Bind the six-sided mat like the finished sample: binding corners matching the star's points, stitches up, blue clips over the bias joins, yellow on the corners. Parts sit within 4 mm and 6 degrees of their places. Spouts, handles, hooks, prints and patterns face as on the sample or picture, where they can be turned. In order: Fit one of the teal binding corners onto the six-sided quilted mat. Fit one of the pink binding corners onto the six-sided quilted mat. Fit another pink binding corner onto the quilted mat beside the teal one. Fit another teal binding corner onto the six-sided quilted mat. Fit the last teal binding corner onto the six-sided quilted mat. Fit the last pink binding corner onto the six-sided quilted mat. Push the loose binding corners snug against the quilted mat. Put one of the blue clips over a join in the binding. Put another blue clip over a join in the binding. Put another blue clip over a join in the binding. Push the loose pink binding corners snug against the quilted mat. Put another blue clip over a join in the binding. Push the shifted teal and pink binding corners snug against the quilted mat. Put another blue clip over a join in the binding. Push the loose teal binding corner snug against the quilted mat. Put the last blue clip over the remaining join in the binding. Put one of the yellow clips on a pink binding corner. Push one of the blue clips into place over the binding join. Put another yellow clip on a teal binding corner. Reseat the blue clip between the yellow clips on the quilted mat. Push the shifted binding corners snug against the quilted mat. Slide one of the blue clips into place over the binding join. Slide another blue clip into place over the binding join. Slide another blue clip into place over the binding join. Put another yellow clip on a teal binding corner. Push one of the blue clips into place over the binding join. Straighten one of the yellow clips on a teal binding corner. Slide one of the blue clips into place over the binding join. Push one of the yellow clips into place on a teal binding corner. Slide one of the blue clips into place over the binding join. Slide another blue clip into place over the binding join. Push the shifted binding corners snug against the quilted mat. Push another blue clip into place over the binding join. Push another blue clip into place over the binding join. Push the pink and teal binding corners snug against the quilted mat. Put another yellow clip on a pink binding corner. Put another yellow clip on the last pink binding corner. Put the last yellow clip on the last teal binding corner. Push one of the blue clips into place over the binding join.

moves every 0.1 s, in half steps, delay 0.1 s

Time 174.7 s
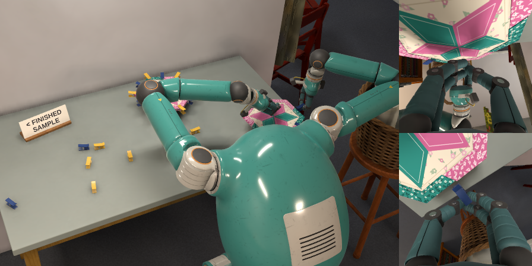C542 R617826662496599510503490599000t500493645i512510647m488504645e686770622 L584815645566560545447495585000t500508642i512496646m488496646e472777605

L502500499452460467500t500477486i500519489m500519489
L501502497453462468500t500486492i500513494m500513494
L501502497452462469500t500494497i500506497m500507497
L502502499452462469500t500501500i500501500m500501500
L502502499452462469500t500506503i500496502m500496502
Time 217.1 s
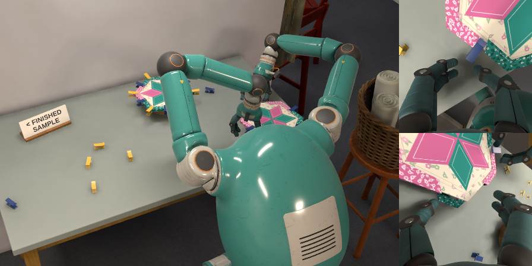C542 R568826665473575440429442459102t500440646i512559647m488559647e645767659 L555825617493599510594510467028t500523646i512478647m488479647e489743600

hold
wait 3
L499502498
hold
hold
hold
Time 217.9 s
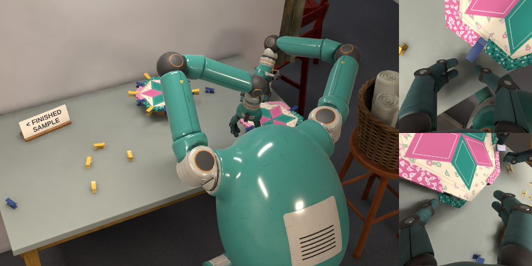C542 R568827665473576440429443459102t500440646i512559647m488559647e645768659 L555826617493599510594510467028t500523646i512478647m488479647e489743600

R508502489498500501500
R512502480496500502500
R511510483
R505518488497500499500
R496518493
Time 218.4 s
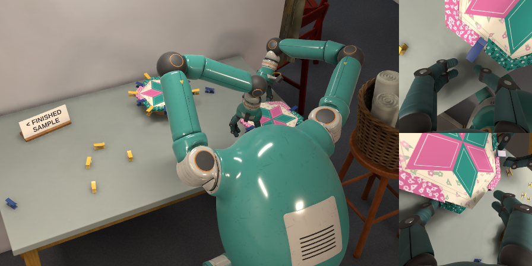C542 R570829662473574439430441460102t500440646i512559647m488559647e648769658 L555826617493599510594510467028t500523646i512478647m488479647e489743600

R485514494
R477508494
R469504494
R466504496e473498510 L500500500
R466504496e477498508
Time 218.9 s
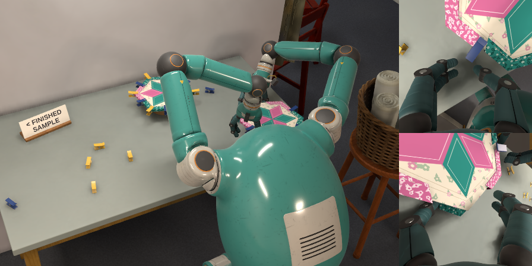C542 R565831661473574439429442460102t500440646i512559647m488559647e645769660 L555826617493599510594510467028t500523646i512478647m488479647e489743600

R466504496e477500508
R466504496e475504509
R466504496t500499500e479504507
R466504496e479504507
R469502497t500498500e481504506
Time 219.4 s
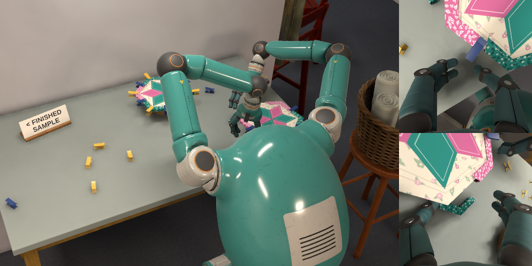C542 R556831660473575439429442460101t500440646i512559647m488559647e638769662 L555826617493599510594510467028t500523646i512478647m488479647e489743600

R473504496e482504505
Re492502502
R493504499
hold
R498504501499500503500
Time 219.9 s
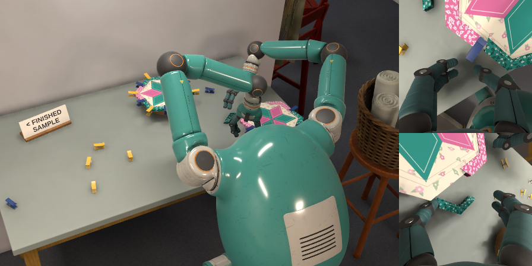C542 R552830659473575439429442460102t500440646i512559647m488559647e633769663 L555826617493599510594510467028t500523646i512478647m488479647e489743600

R500504500t500504500i500496500m500496500 L500498500t500504500i500496500m500496500
R505500502t500505500i500495500 L500486500t500512500i500488500m500487500
R508494502m500495500 L498474501t500520500i500480500m500480500
R501482511t500503500i500495500m500495500 L498466505497508499500t500525500i500474500m500474500
R492474518t500502500i500495500m500495500 L497466511495518498500t500527500i500472500m500472500
R487460518500502500500t500502500i500495500m500495500 L491478521492534498500t500526500i500474500m500471500
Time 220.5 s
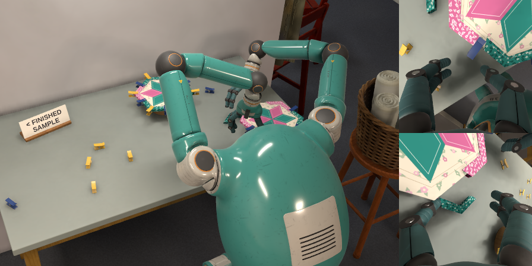C542 R553828660473574439429441460092t500445646i512553647m488553647e634769663 L555820617494599509592509463071t500545646i512457647m488457647e487742598

R491446514499504498500t500503500i500495500m500495500e489476497 L491492525489548497500t500527499i500478500m500478500
R502436504495508496500t500503500i500495500m500495500e504470491 L501502515489552497500t500518499
R515438490493516490500t500504500i500495500m500495500 L513508500491548496500i500489499m500490499
R530460479486528483500t500504500i500495500m500495500 L515524494494536497500t500503500
R541486471480536476500t500504500i500495500m500495500 L512538498495520498500t500501500
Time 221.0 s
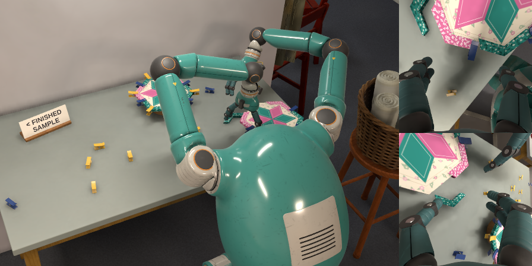C542 R552815662471573439425443467082t500448646i512547647m488547647e635763661 L555819621498600502573503431126t500574645i512430647m488430647e484748601

R548502467476542472500t500504500i500495500m500495500 L512538505497508499500
R553504464473546471500t500504500i500495500m500495500 L514528509
R554504462470548471500t500504500i500495500m500495500e567498468 L509516504
R552506462469546469500t500504500i500495500m500495500e563498466
R552506462469546467500t500504500i500495500m500495500e563498461
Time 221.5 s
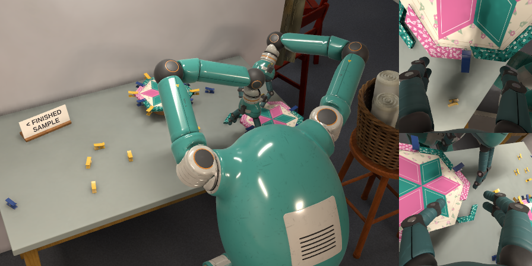C542 R565814653463567436409461511070t500454646i512540647m488540647e651762655 L558826621499600500566500424126t500575645i512426647m488426647e487753605

R553506464468544465500t500505500i500495500m500495500e559504461
R553504464468542465500t500505500i500495500m500495500
R549506464469538469500t500505500i500495500m500495500
R541508471472532474500t500505500i500495500m500495500
R530510479479522482500t500505500i500495500m500495500
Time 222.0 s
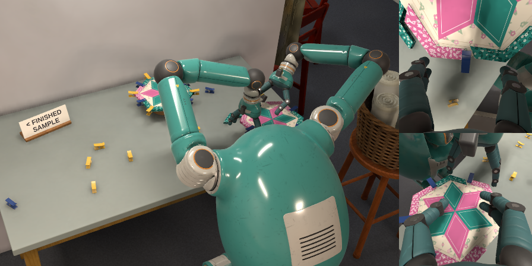C542 R579815643456560434416498554056t500460646i512533647m488534647e667764644 L558826621499600500566500425126t500575645i512426647m488426647e487754605

R517516489489512488500t500505500i500495500m500495500
R507522496t500505500i500495500m500495500
R500516500t500505500i500495500m500495500
Rt500505500i500495500m500495500
R500500500t500505500i500495500m500495500
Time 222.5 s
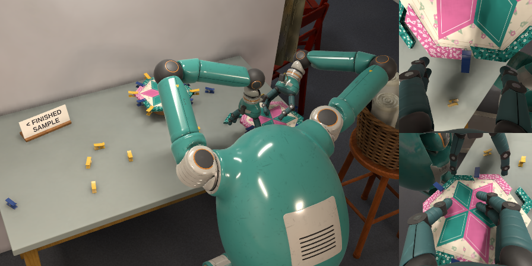C542 R583819640454558433423512563041t500468646i512526647m488526647e671766641 L558826621499600500566500425126t500575645i512426647m488426647e487754605

Rt500505500i500495500m500495500
Rt500505500i500495500m500495500
Rt500505500i500495500m500495500
Rt500505500i500495500m500495500
Rt500505500i500495500m500495500 Lt500501499i500499499m500499499
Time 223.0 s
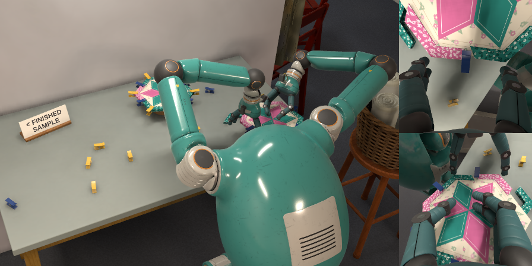C542 R583819640454558433423512563027t500475646i512519647m488519647e671766641 L558826621499600500566500425126t500575645i512426647m488426647e487754605

Rt500505500i500495500m500495500 Lt500508496i500492496m500492496
Rt500505500i500495500m500495500 Lt500517489i500482490m500482490
Rt500505500i500495500m500495500 Lt500523483i500475485m500476485
Rt500505500i500495500m500495500 Lt500520484i500478485m500478485
Rt500505500i500495500m500495500
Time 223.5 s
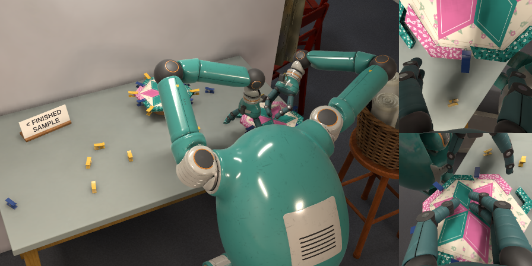C542 R583819640454558433423512563013t500482646i512512647m488512647e671766641 L558826621499600500566500425126t500593634i512407636m488408636e487754605

Rt500505500i500495500m500495500
Rt500505500i500494500m500494500 Lt500502498m500498498
Rt500505500
Rt500505500
Rt500505500
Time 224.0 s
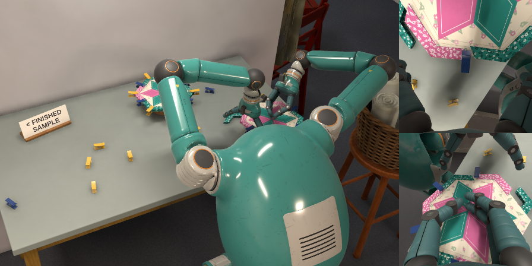C542 R583819640454558433423512563000t500490646i512505647m488505647e671766641 L558826621499600500566500425126t500602626i512398629m488398629e487754605

Rt500502499i500498499m500498499
Rt500510495i500492496m500492496
Rt500518489i500485492m500484492
Rt500522487i500482490m500482490
Rt500514492i500488494m500488494
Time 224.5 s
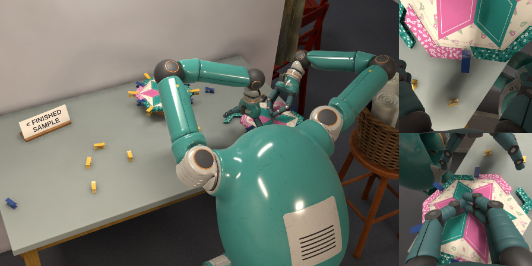C542 R583819640454558433423512563000t500496643i512501645m488501645e671766641 L558826621499600500566500425126t500602626i512398629m488398629e487754605

R500504500t500507497i500494497m500494497 L505498504t500492506i500509505m500509505
R501516502t500499500i500500501m500499500 L515496510t500488510i500513508m500513508
R501522502t500498501i500502501m500502501 L524496514t500488510i500513508m500513508e523494506
R501520502 L526498515501500497500t500499501i500501501m500501501
R500514500500500500500 L520498512t500499501i500501501m500503502
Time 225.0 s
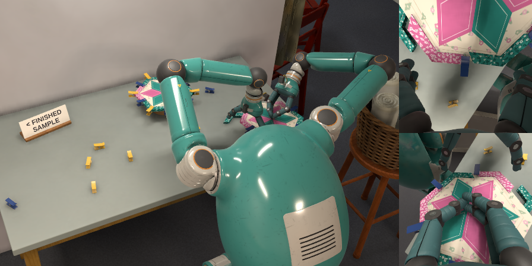C542 R583821640454558433423512562000t500494644i512502646m488501645e671766642 L562826623500600500566500425126t500591635i512410636m488410636e491753606

L510500506t500499501i500501501m500501501
Rt500500499 Lt500495504i500505503m500505503
R503512501m500503502 L501500502t500499500i500502501m500501500
Lt500497501i500505502m500504502
Lt500500501i500501500m500500501
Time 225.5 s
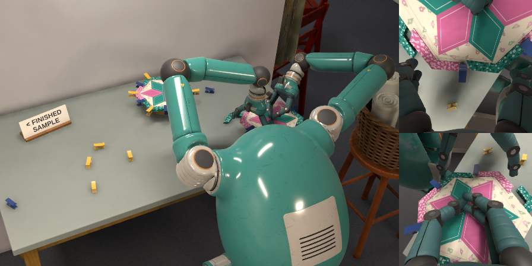C542 R582822640454558432423511562000t500493644i512502646m488500644e670766642 L564826624501600500566500425126t500589636i512412637m488412638e492753606

Ri500499500m500504502 Lm500500501
Lm500499500
Rt500500501 Li500499500
R503514501t500499500
Rt500500499
Rt500500499
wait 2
Lt500488507i500506504m500508505
Rm500505503 Lt500483508i500511507m500514508
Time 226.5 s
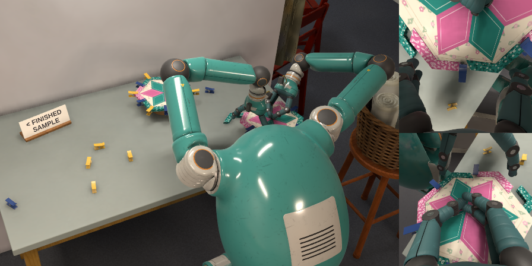C542 R582822640454557432423511563000t500492643i512502646m488499643e670766642 L564826624501600500566500425126t500589637i512412638m488412638e492753606

Lt500484507i500511507
Lt500490503i500511506m500512505
Lt500496501i500511503m500505502
Lt500504499i500504502m500505501
Lt500509497i500498500m500502501
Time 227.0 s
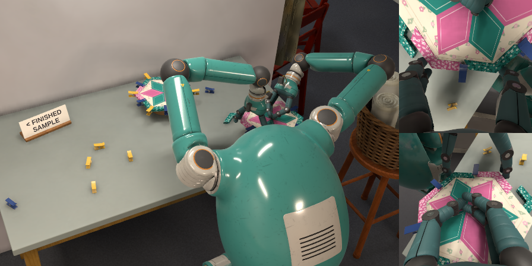C542 R582822640454557432423511563000t500492643i512502646m488499643e670766642 L564826624501600500566500425126t500572645i512427646m488428646e492753606

Lt500502499i500501501m500506502
Rm500506503 Lt500485506i500515504m500515503
Lt500476508i500522505m500520503
Rt500500501 Lt500495501i500499500m500498499
Lt500495501i500505502m500495499
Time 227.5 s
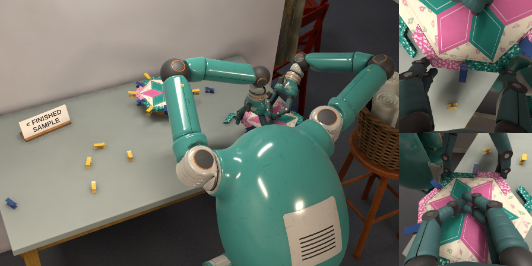C542 R582822640454558432423512563000t500492643i512502646m488499643e670766642 L564825624501600500566500425113t500568648i512431647m488444650e492753606

Rm500506503 Lt500491501i500511503m500498500
Rt500499500 Lt500487503i500515504m500506502
Lt500489502i500514503m500507501
Lt500503498i500501499m500491497
Lt500504498
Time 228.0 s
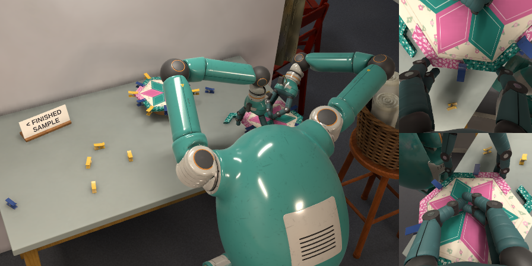C542 R582822640454558432423511563000t500491644i512502646m488499643e670766642 L564825624501600500566500425113t500566647i512430647m488443650e492753606

Lt500504498
Lt500503499i500502500
Lt500501499
L504500503i500503500
L506500506t500499500
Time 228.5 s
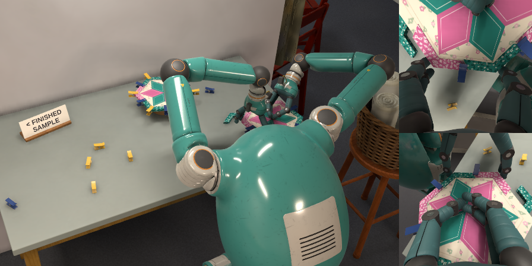C542 R582822640454557432423512563000t500491644i512502646m488499643e670766642 L564826624501600500566500425123t500571645i512430646m488431646e492753606

L507502508499502503500t500499501
L506502506t500498501i500503501
L505500504500500500500
Lt500497501
Lt500496501i500505502
Lt500503501i500498502m500494500
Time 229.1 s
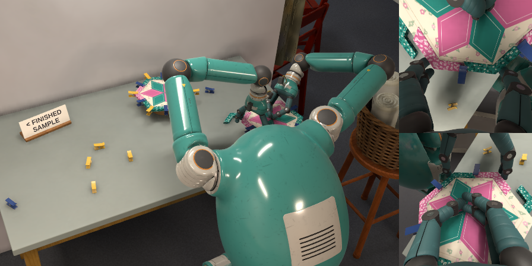C542 R582822640454558432423512563000t500491644i512502646m488499643e670766642 L564826625500600500566500425124t500572645i512429645m488431646e493754607

Lt500509498i500491499m500488497
Lt500511496i500490497
Lm500494497
Lt500503498i500497498
hold
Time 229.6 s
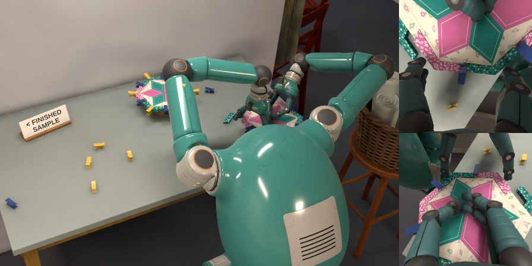C542 R582822640454557432423511563000t500491644i512502646m488499643e670766642 L565826625500600500566500425126t500582642i512420644m488420644e493754607

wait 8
L502502504
hold
hold
hold
R504494500 L486500491
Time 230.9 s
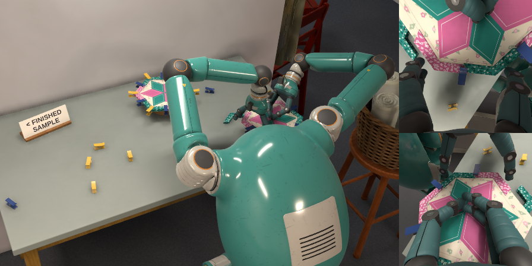C542 R582822640454557432423512563000t500491644i512502646m488499643e670766642 L565826626500600500566500425126t500582641i512420643m488420643e494754607

R504480500t500501500 L474500482
R500478500m500503502 L470500478
R500490500t500510495i500493496m500493497 L472500477
Rt500519489i500485492m500484492 L481500485
Rt500523485i500481489m500481489 L494500497500500500500
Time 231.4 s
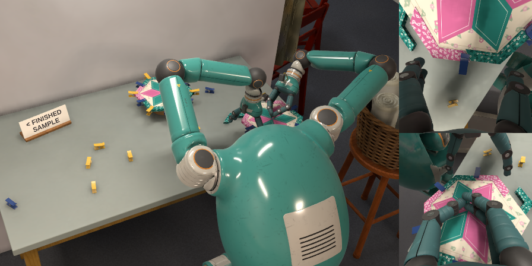C542 R583819640454558433423512563000t500494643i512501645m488502645e671766641 L558826621500600500566500425126t500582641i512419643m488419643e486753604

Rt500515491i500487493m500487493
Rt500508496i500493496m500493497
Rt500501500i500498499m500499500
Rt500495502i500503501m500503501 Lt500498501i500501500m500501500
Rt500495501i500503501m500504501 Lt500496503i500503502m500503502
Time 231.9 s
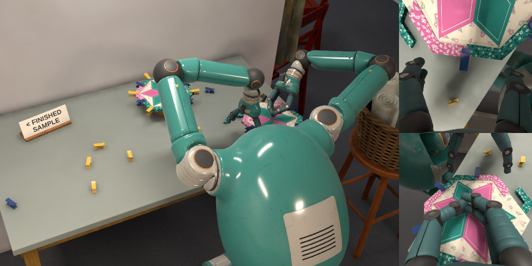C542 R583819640454558433423512563000t500495642i512500645m488501645e671766641 L558826621500600500566500425126t500582641i512420643m488420643e486753604

Rt500496501m500503501 Lt500495503i500505503m500505503
Lt500495503i500505503m500506503
Rm500500501 Lt500496502
Rm500499500 Li500503501
Rt500500501
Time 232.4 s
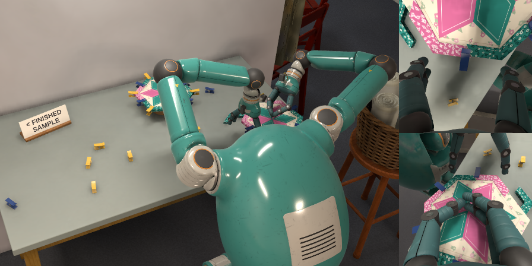C542 R583819640454558433423512563000t500491643i512502646m488504646e671766641 L558826621500600500566500425126t500576645i512425646m488426646e486753604

Rt500501500
Rt500501501 L500498500t500496500i500504500m500505500
R500496500t500487505i500515504m500515504 L500488500t500488500i500512500m500513501
R500490500t500457507i500545506m500538507 L500474500500502500500i500512500m500513500
R500486500t500446503i500562501m500556503 L500466500500508500500t500490500i500511500m500512500
R500486500t500450497i500552498m500554497 L499466498500516500500t500493500i500511500m500511500
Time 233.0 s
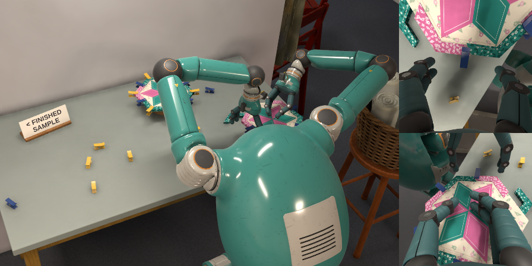C542 R583817640454558433423512563060t500459651i512537652m488534653e671766641 L558821621500600500564500423107t500563646i512439647m488440647e486751603

R497490499501502502500i500533494m500535494 L497478499500532500500t500494500i500511500m500512500
R494494497501504502500m500518495 L497490499500546500500t500494500i500511500m500512500e495502498
R493498495503506501500 L496498497500558500500t500494500i500511500m500511500
R493498495504506503500 L496500497500566500500t500493500i500511500m500512500
R494498497504506503500 L495500498500568500500t500492500i500512500m500512500
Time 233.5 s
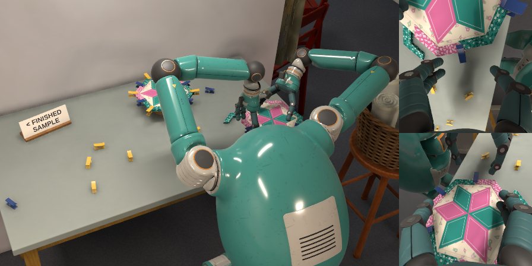C542 R582815640451559435425509566122t500430646i512569647m488569647e673766639 L557818620500600500525500403081t500554646i512455647m488456647e484753603

R494500497504504503500 L495500498500568500500t500491500i500512500m500512500
R494502497504504503500 L495500498500570500500t500491500i500512500m500512500e493514504
R494502494504506503500 L495502498500570500500t500491500i500512500m500512500
R494502494501506502500 L496502497500570500500t500491500i500512500m500512500
R494500497501506502500 L496502497499570503500t500489500i500513500m500512500
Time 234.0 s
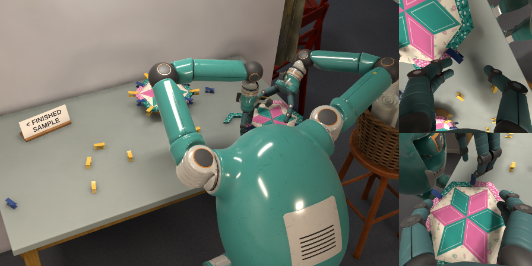C542 R580816638447559440428506569123t500429645i512570647m488569647e675766637 L556818620501600500462500408051t500541646i512472647m488473647e482758605

R494500497504506503500 L497500499501568502500t500488500i500506500m500506500
R493500495504506503500 L496500500500568500500t500488500i500506500m500505500
R493500495504506503500 L495500498500568500500t500487500e494512501
R493500495 L495500498500568500500t500496499i500504499m500504499
R495500496502504504500 L496500497500568500500t500488496i500510497m500510497
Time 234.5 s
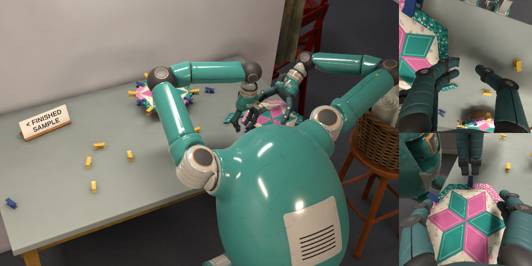C542 R578816637443560444432503573123t500429645i512570647m488569647e676767635 L555818620500600500414500448026t500524646i512481647m488482647e481762606

R494500497502506504500 L496500497500568500500t500496499i500502500m500501500
R494502494503506501500 L496500497500568500500t500489497i500506498m500505498
R493502495503506501500 L496500497498570501500t500500501i500496501m500495501
R494500497502506504500 L496500497498568501500t500501501m500496501e499510503
R494500497502506504500 L496500497500568500500
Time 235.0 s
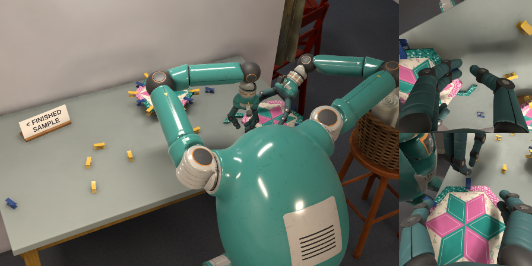C542 R576816636439560448435500576123t500429645i512570647m488569647e678767634 L554818619500600500400500503015t500517644i512485645m488485645e480766606

R494502494502506504500 L495500498500568500500
R494502494502504504500 L495502498500570500500
R494500497502504504500 L496502497500570500500
R494500497504506503500 L496500497500570500500e496508500
R493502495503506501500 L495500498500568500500
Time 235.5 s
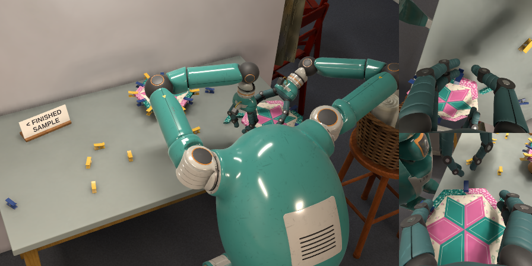C542 R574816635434559453439496579123t500429645i512570647m488569647e680767632 L552818618500600500426500567020t500519645i512482646m488482647e479770607

R494502494501506502500 L495500498500568500500
R494500497502506504500 L497500499500568500500
R494500497502504504500 L497500499500568500500
R493500495502504504500 L497502499500560500500
R494502494502506504500 L497506499500550500500
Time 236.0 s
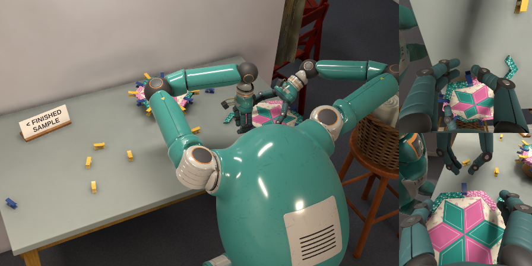C542 R572816634431558456443493582123t500429645i512570647m488569647e680768630 L551818618500600500473500596020t500519645i512482646m488482647e479773607

R495504496 L503518501501532502500
R496506497501504502500 L507530505501518502500
R497510499 L508534507500508500500
R500510500 L506530506
R500506500 L505516504
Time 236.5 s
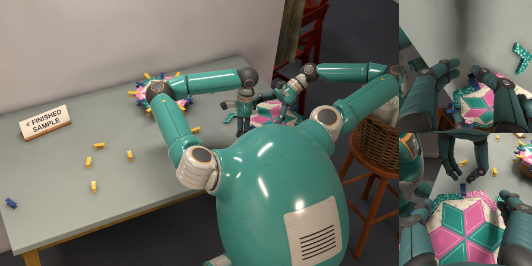C542 R571818634428557460446491584123t500429645i512570647m488569647e681768629 L553825619500600500494500600020t500519645i512482646m488482647e480779609

hold
L500500500
Le496490497
hold
hold
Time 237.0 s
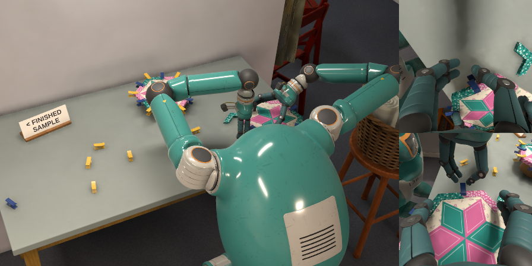C542 R571818634428557460446491584123t500429645i512570647m488569647e681768630 L553825619500600500494500600020t500519645i512482646m488482647e480778609

hold
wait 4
L507498505
L513498511500502500500
L517498514
L516500512
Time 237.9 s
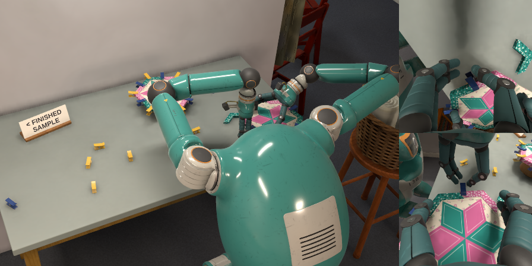C542 R571818634428557460446491584123t500429645i512570647m488569647e681768630 L555825621500600500495500600020t500519645i512482646m488482647e482778609

L515500510
L512500509
L508500507
hold
hold
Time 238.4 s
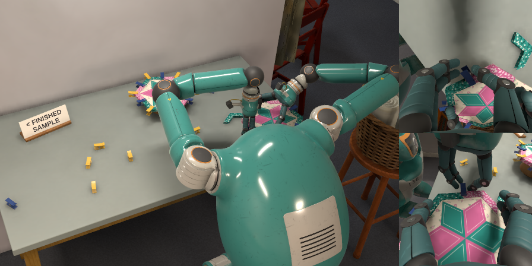C542 R571818634428557460446491584123t500429645i512570647m488569647e681768630 L558825623500600500495500600020t500519645i512482646m488482647e485778610

hold
Lt500496500i500504500m500505500
hold
Li500504500m500505500
Lt500496500i500504500m500505500
Lt500496500i500504500m500505500
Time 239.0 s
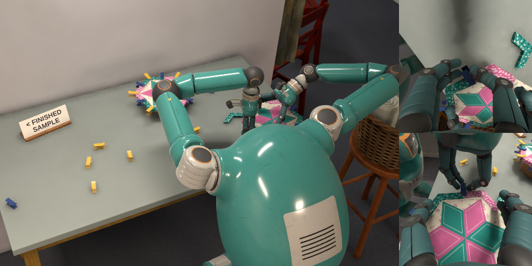C542 R571818634428557460446491584123t500429645i512570647m488569647e681768630 L558825623500600500495500600013t500516645i512486646m488486647e485778610

Lt500496500i500504500m500505500
Lt500496500i500504500m500505500
Lt500496500i500504500m500505500
Lt500501500i500504500m500501499
Li500505500m500500499
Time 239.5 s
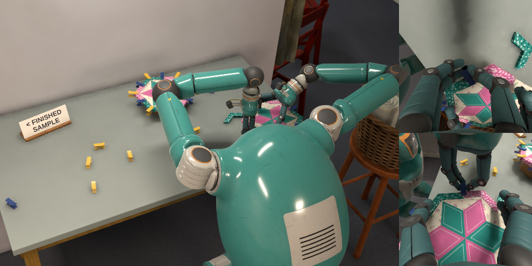C542 R571818634428557460446491584123t500429645i512570647m488569647e681768630 L558825623500600500495500600003t500511646i512491646m488491648e485778610

Lt500499500i500502500m500503499
Lt500495499i500501499m500505499
Lt500492497i500502498m500507498
Lm500507497
Li500502499m500508497
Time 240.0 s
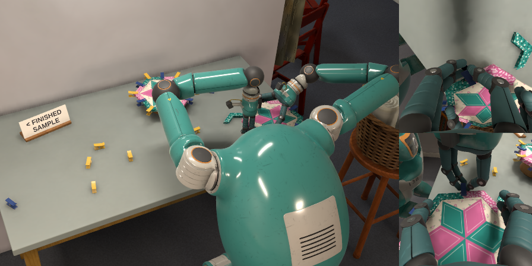C542 R571818634428557460446491584123t500429645i512570647m488569647e681768630 L558825623500600500495500600000t500511645i512495645m488492647e485778610

hold
Lt500495499
hold
hold
hold
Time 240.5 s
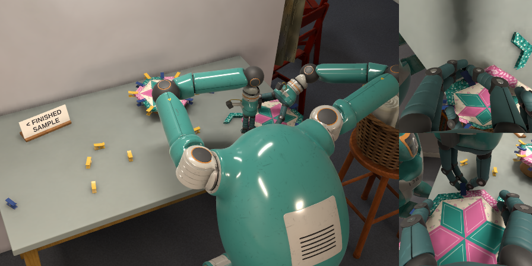C542 R571818634428557460446491584123t500429645i512570647m488569647e681768630 L558825623500600500495500600000t500510645i512496645m488492647e485778610

hold
hold
hold
Lt500495498m500509496
hold
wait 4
